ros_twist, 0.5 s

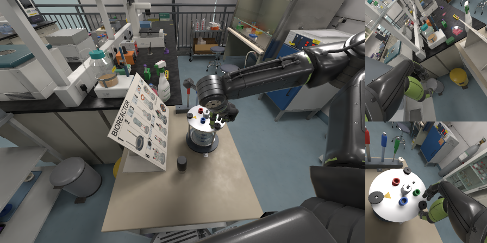R 413 -246 202, 0 0 -100, 44 -90 0, 37, tips 15 21 125, 24 73 126, 6 73 125, -10 40 66, -21 39 60. L 424 387 425, 0 1 -100, -100 0 0, 32, tips 15 -23 124, 21 -71 125, 4 -70 125, -12 -71 121, -27 -72 109. Base. Head -15 46. Camera 101 -19 582, 67 -18 -72, -26 -97 0

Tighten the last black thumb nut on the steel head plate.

right_twist: {linear: {x: 0.001, y: -0.001, z: -0.032}, angular: {x: -0.01, y: 0.00, z: 0.21}}
right_gripper: {position: 0.036}
right_thumb: {thumb_x: 0.000, thumb_y: 0.000, thumb_z: 0.000}
right_index: {index_x: 0.000, index_y: 0.000, index_z: 0.000}
right_middle: {middle_x: 0.000, middle_y: 0.000, middle_z: 0.000}
right_ring: {ring_x: 0.000, ring_y: 0.000, ring_z: 0.000}
right_little: {little_x: 0.000, little_y: 0.000, little_z: 0.000}
left_twist: {linear: {x: 0.001, y: -0.001, z: 0.000}, angular: {x: 0.00, y: 0.00, z: 0.00}}
left_gripper: {position: 0.032}
left_thumb: {thumb_x: 0.000, thumb_y: 0.000, thumb_z: 0.000}
left_index: {index_x: 0.000, index_y: 0.000, index_z: 0.000}
left_middle: {middle_x: 0.000, middle_y: 0.000, middle_z: 0.000}
left_ring: {ring_x: 0.000, ring_y: 0.000, ring_z: 0.000}
left_little: {little_x: 0.000, little_y: 0.000, little_z: 0.000}
cmd_vel: {linear: {x: 0.000, y: 0.000}, angular: {z: 0.000}}
head: {pan: 0.00, tilt: 0.00}
